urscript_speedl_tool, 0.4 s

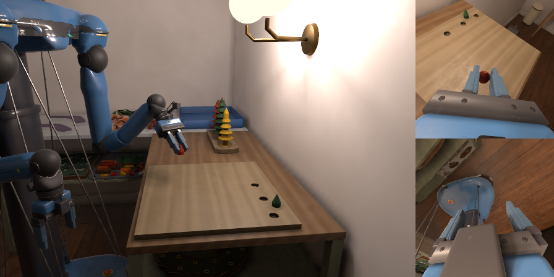R -439 513 721, 0 100 0, -31 0 -95, 94. L -97 338 987, 48 64 -60, -78 0 -62, 26. Base. Camera 1276, 0 29 96, 100 -1 0

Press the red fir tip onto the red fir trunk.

speedl(in_tool([0.000, 0.000, 0.000, 0.00, 0.00, 0.00]), a=5) # right
rq_move(0) # right
speedl(in_tool([-0.055, -0.201, -0.140, 0.31, 0.00, -0.26]), a=5) # left
rq_move(255) # left
set_base([0.000, 0.000, 0.000])
